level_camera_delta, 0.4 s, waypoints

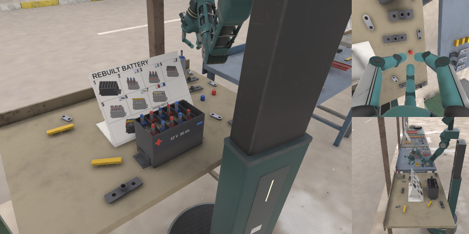R 100 398 1183, 22 93 28, 98 -21 -6, 19, tips 0 -18 152, 16 9 152, -16 9 152. Base. Camera 664, 0 57 82, 100 -1 0

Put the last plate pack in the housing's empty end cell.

R501499498500500500501t500500500i499500500m501500500 B557502543
